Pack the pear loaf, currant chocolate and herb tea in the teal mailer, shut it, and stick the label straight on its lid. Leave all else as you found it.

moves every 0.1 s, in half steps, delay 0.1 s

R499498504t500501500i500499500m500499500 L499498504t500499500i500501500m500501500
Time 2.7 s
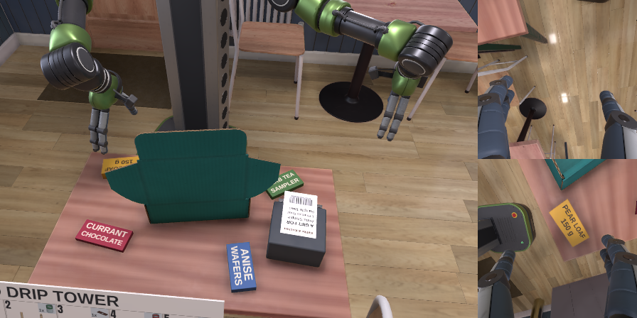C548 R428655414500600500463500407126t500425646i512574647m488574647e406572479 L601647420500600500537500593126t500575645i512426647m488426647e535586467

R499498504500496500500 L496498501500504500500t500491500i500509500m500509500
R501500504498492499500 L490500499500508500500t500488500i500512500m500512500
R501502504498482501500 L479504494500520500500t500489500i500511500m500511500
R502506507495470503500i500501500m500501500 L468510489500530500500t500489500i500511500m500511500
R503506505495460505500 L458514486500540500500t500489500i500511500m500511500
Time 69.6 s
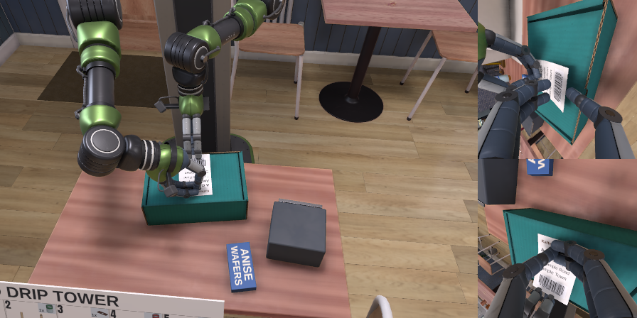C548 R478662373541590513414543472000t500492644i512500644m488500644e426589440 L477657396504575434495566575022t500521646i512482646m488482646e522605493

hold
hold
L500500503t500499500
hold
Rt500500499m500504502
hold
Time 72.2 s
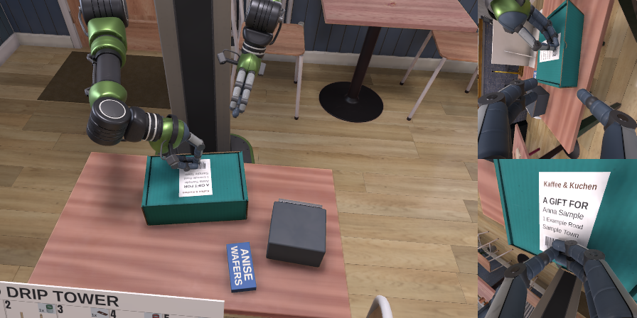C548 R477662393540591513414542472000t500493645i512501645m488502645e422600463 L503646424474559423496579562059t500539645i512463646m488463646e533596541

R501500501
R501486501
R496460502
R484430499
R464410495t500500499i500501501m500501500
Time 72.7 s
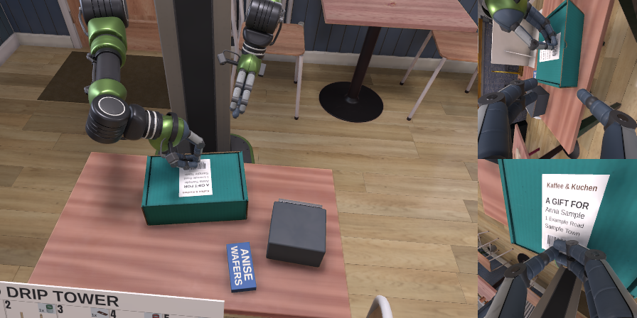C548 R476657392540591513414542472000t500494645i512503645m488503646e422601464 L504646423474559423496579562059t500539645i512463646m488463646e533596540

R441404491t500495500i500507501m500507500
R424406486t500492501i500510501m500509501
R415412484t500483502i500518501m500518501
R424426486t500493501i500508501m500508501
R443444489t500489500i500512500m500512500
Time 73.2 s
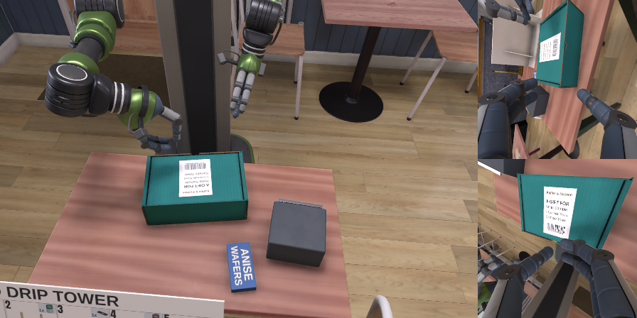C548 R463640390541591513414542472016t500482646i512516647m488515647e419601464 L504646424474559423496579562059t500539645i512463646m488463646e533596541

R464464495t500490500i500511500m500511500
hold
R493494502t500495500
hold
hold
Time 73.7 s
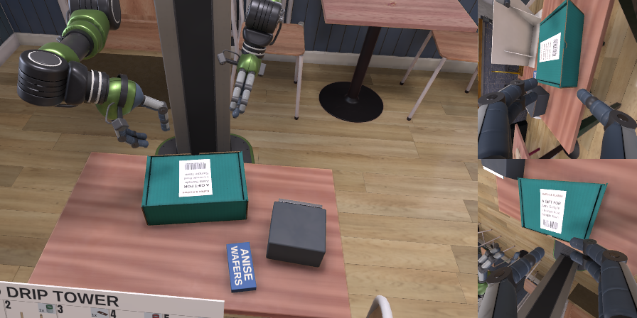C548 R457634389540591513414542472039t500471646i512528647m488528647e417600462 L504646424474559423496579562059t500539645i512463646m488463646e533596541

hold
hold
hold
hold
hold
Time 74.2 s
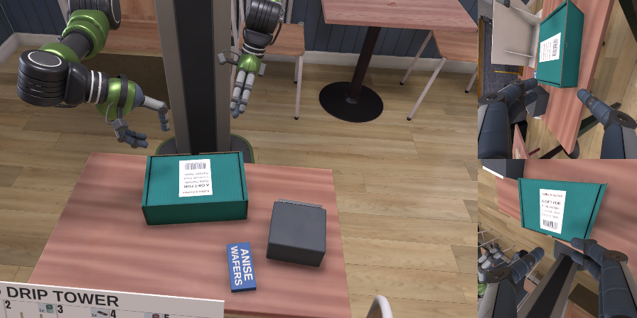C548 R457634389540591513414542472040t500471646i512528647m488528647e417600462 L504646424474559423496579562059t500539645i512463646m488463646e533596541

hold
hold
hold
hold
hold
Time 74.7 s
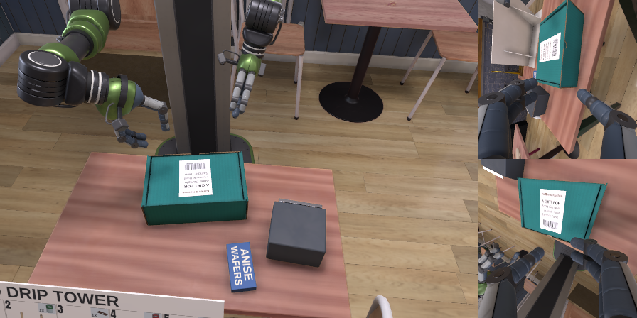C548 R457634389540591513414542472040t500471646i512528647m488528647e417600462 L504646424474559423496579562059t500539645i512463646m488463646e533596541

done
